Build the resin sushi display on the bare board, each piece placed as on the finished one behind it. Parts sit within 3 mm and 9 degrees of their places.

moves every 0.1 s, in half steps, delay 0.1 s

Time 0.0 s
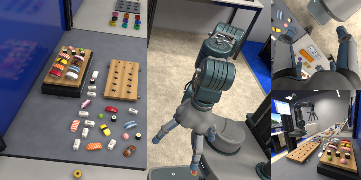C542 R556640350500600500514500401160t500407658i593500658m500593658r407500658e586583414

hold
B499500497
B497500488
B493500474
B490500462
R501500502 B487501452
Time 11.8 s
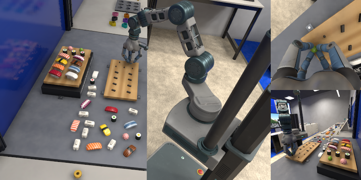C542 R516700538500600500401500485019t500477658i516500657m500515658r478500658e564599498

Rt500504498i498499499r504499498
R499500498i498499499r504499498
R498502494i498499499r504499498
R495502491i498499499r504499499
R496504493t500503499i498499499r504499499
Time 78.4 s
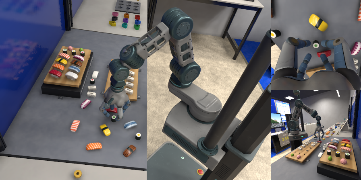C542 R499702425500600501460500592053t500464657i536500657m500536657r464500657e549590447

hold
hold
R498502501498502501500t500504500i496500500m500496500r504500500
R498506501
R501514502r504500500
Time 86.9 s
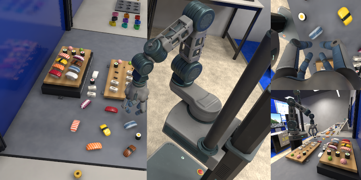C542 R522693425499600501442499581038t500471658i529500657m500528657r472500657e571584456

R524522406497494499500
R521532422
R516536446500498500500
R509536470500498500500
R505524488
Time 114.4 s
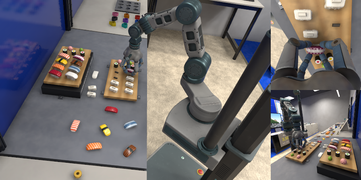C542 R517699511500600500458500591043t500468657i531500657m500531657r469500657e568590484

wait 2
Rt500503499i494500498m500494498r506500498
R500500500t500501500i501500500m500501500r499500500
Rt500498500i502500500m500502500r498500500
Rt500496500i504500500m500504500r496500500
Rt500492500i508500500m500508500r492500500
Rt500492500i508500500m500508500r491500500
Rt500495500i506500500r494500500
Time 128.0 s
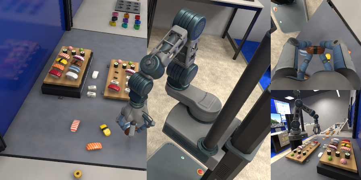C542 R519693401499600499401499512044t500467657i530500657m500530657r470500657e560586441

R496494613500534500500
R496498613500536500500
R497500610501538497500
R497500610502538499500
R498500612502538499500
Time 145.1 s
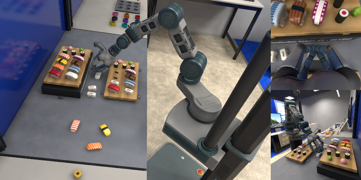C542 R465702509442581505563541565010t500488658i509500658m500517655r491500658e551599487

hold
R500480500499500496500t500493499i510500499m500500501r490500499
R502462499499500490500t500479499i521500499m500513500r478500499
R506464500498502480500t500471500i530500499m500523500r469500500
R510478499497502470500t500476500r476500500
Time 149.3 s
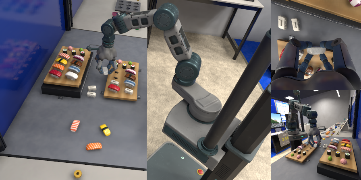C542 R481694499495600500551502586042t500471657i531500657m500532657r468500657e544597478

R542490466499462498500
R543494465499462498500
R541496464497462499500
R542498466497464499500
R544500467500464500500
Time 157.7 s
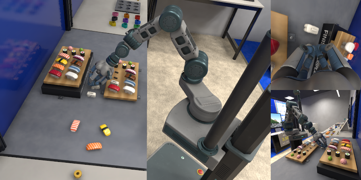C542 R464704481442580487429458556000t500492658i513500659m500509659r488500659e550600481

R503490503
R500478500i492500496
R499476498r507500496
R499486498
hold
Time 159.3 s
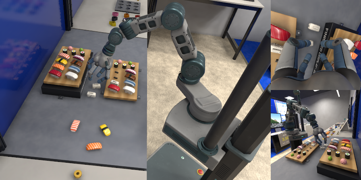C542 R468695482466594490420478556050t500464658i534500657m500534657r465500657e550596478

R502520499506502467500
R500522500504502467500
R498526501504502467500t500501500r501500500
R500524500504502473500
hold
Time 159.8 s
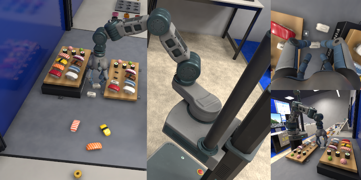C542 R470701482496600494418501557050t500465658i535500657m500534657r465500657e535603475

hold
hold
hold
R497516499
R500532500502498499500
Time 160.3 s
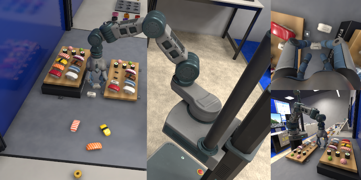C542 R470702482502600495418505558049t500466658i535500657m500534657r466500657e532605474

R500534500
R499528498
R500516500
hold
hold
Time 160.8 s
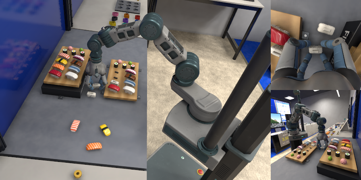C542 R470709482502600496418504557049t500466658i535500658m500534657r466500657e530608473

hold
Rt500505500i495500500m500495500r505500500
R500502500
Rt500505500i495500500m500495500r505500500
R500498500t500506500i495500500m500495500r505500500
R501482502t500506500i495500500m500495500r505500500
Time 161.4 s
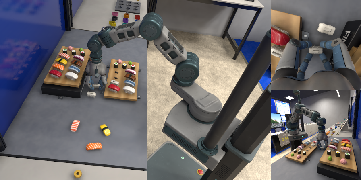C542 R470710482502600496418504557041t500470658i530500658m500530657r470500657e530608474

R504464505500504500500t500500499i495500500m500499500r500500499
R519450521500514500500t500503498i496500498m500495498r505500498
R538444540500524500500t500506497i492500496m500490496r510500496
R552454559500532500500t500509496i488500494m500486494r514500494
R559470567500536500500m500487495r513500495
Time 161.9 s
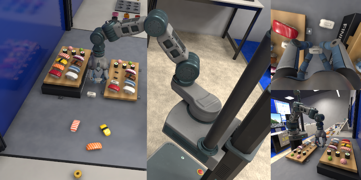C542 R474700487502600496424504565037t500473657i528500657m500528658r472500657e536603475

R560484569499536498500t500508497
R562492568499536498500i490500496e549488535
R561502566500534500500
R556508562500528500500
R540518546499520498500
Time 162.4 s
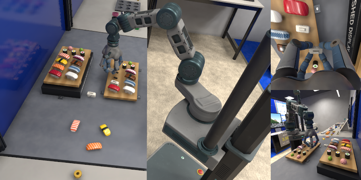C542 R490696505500600495449504586035t500474657i527500657m500527657r472500657e549598484

R524524528499512498500
R510516511
R503506503
hold
hold
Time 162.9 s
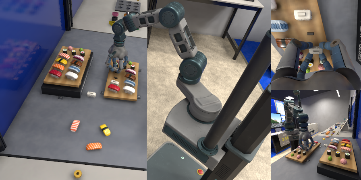C542 R496700512500600495458505591035t500474657i527500657m500527657r472500657e552598488

R502502499
R503506497
R501510497
R500512500
R500512500
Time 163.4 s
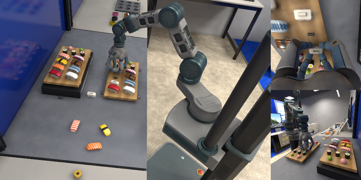C542 R496701511500600495458505591035t500474657i527500657m500527657r472500657e551598488

R500510500
R500506500
hold
hold
Rt500504499i495500498m499494498r506500498
R500502500t500501500i499500500m500501500r499500500
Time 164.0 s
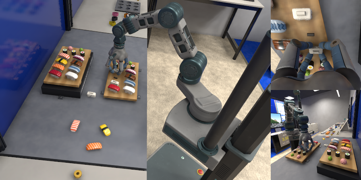C542 R496703511500600495458504591035t500474657i527500657m500527657r473500657e551599488

Rt500498500i502500500m500502500r498500500
Rt500496500i504500500m500504500r496500500
Rt500492500i507500500m500507500r493500500
Rt500492500i508500500m500507500r492500500
R500500500t500495500i506500500m500508500r495500500
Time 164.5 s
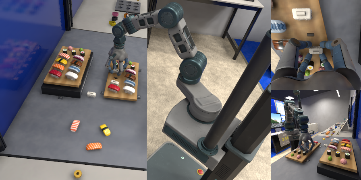C542 R496703511500600495458505591045t500467657i532500657m500531657r467500657e551599488

Ri502500500m500507500r499500500
R500488500
R499466498501500502500m500504501
R487454479501498502500m500500501
R466460446501492504500m500497500
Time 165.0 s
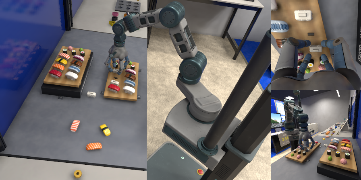C542 R496698511499600496458504591056t500464657i535500657m500539657r465500657e552598487

R448476422501488504500
R442488411504488505500m500497500
R442496410504486505500
R443500409504486507500
R443502409502486508500
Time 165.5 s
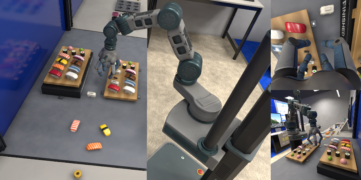C542 R482694489496600498448500585053t500464657i535500657m500536657r465500657e548595477

R444504411502484508500
R446512417504486505500
R451522425504490505500
R463530443503492503500e469522474
R478534463501494504500e477522486
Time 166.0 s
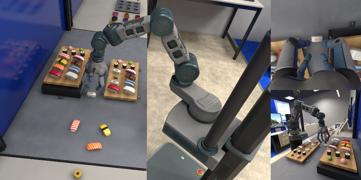C542 R468697467491600500439494579052t500464657i535500657m500535657r465500657e538597465

R491528484
R496514493
R499502498500498500500
hold
hold
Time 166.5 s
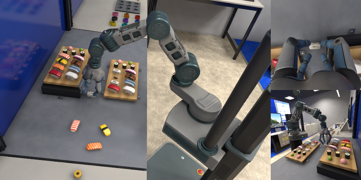C542 R465702464490599500437493577052t500464657i535500657m500535657r465500657e534601463

R501518502i501500500r499500500
R501532504
R501536504
R503528501
R502516499
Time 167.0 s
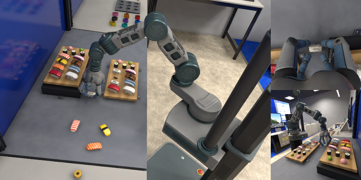C542 R466708464490600500437493577052t500464657i536500657m500535657r464500657e533603463

hold
R500500500
hold
Rt500505500i496500500m500495500r504500500
R500502500
Rm500495500r504500500
Rt500505500i496500500m500495500r504500500
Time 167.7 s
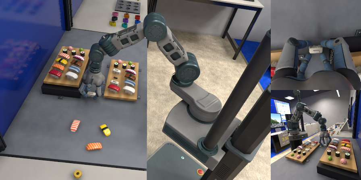C542 R466709464490599500437493577046t500467657i534500657m500533658r466500657e532603463

Rt500505500i496500500m500495500r504500500
Ri496500500m500495500r504500500
R500498500t500505500i496500500m500495500r504500500
R500484500t500501499i498500499m500497499r502500499
R503468503t500504498i494500498m500493497r507500498
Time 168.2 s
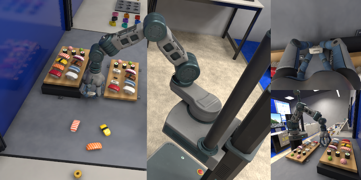C542 R466709464490599500437493577036t500472658i530500657m500528658r470500658e532603463

R513450515500504500500t500507496i490500495m500488494r511500495
R526440529500508500500i489500495m500487494r512500495
R542442547500512500500t500507497i489500496m500488495
R555454560500514500500r510500496
R562468570500516500500
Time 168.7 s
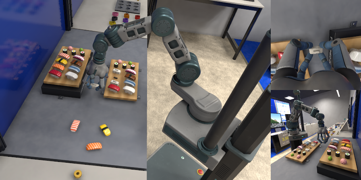C542 R471697470489599501441493580033t500474656i528500656m500526657r472500657e541597466

R566480573499516498500
R566494575499516498500
R566504573499516498500
R559514565500512500500
R548524552502510499500
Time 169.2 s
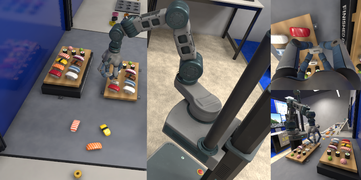C542 R488693490490599502453493588033t500474656i528500657m500526657r472500657e556591474

R530532534
R516532518499504498500
R506522506
hold
R500500500
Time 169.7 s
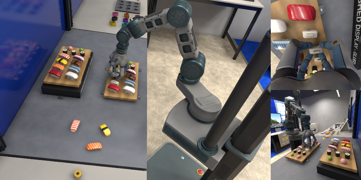C542 R496700498491600503458494591033t500474656i528500657m500526657r472500657e558592478

hold
R500500500501500502500
R502502499499502504500
R502502499499504509500
R502504499498504507500
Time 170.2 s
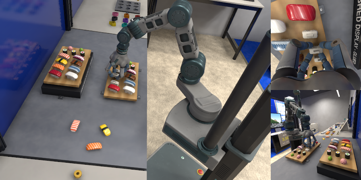C542 R496700498488599503459493591033t500474656i528500657m500526657r472500657e558592478

R500506500
R500508500
R500510500
R500508500
R500508500
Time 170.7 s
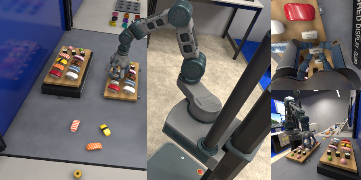C542 R496702498486599502461493592033t500474656i528500657m500526657r472500657e559592479

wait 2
Rt500505498i492499497m500492496r507499497
Rt500502499i497500499m500497499r502500499
Rt500499500i501500500m500501500r499500500
R500500500t500497500i503500500m500503500r497500500
Rt500495500i505500500m500505500r495500500
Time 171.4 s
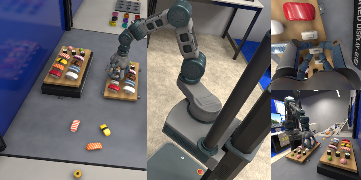C542 R496703498486599502461493592035t500473657i529500657m500527657r471500656e558592479

Rt500493500i507500500m500509500r492500501
Rt500493500r492500501
R500500500t500496500i502500500m500505500r492500501
R500496500t500499500r492500501
R499478498
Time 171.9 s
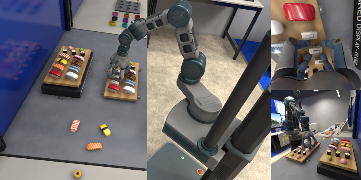C542 R496702498486599502461493592052t500464657i536500657m500536657r466500656e558592479

R499456490500498500500t500500501r498500501
R495450458500494500500r503500500
R488458424501490497500r504500500
R485474402501488496500i500500501r504500500
R485488394501486496500
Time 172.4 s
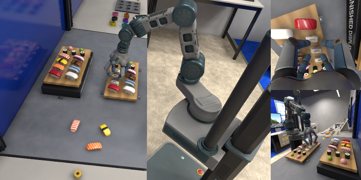C542 R495693489487599502457492590053t500464658i535500657m500536657r462500657e562589474

R484498392501486496500
R484500392501484496500e482502464
R484500392501482496500
R485500394501482496500
R484500392501482496500
